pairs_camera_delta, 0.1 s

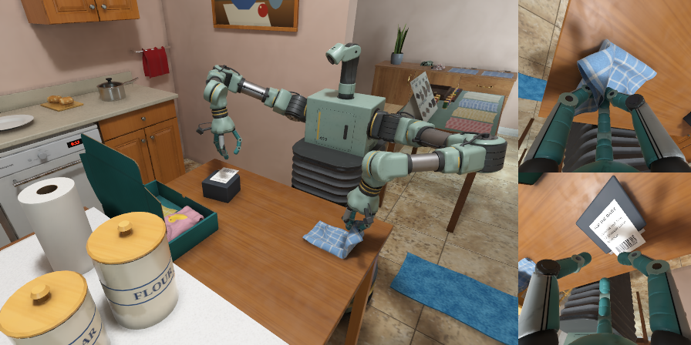R -124 -78 1208, 15 91 39, 14 -41 90, 45, tips 0 -31 146, 26 15 147, -26 16 146. L 289 168 955, -15 79 60, -92 11 -38, 0, tips 0 4 147, 10 -8 148, -4 -4 148. Base. Camera 710, -1 -87 -50

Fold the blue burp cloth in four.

R: position x=+0 y=+0 z=+0 rotation rx=+0.0 ry=+0.0 rz=+0.0 grip=-1 thumb thumb_x=+0 thumb_y=+0 thumb_z=+0 index index_x=+0 index_y=+0 index_z=+0 middle middle_x=+0 middle_y=+0 middle_z=+0 | L: position x=-14 y=-6 z=+8 rotation rx=-6.4 ry=+4.3 rz=-7.4 grip=+50 thumb thumb_x=+0 thumb_y=-32 thumb_z=-24 index index_x=-38 index_y=+24 index_z=-36 middle middle_x=+38 middle_y=+23 middle_z=-40 | base forward=+0 left=+0 turn_left=+0.0
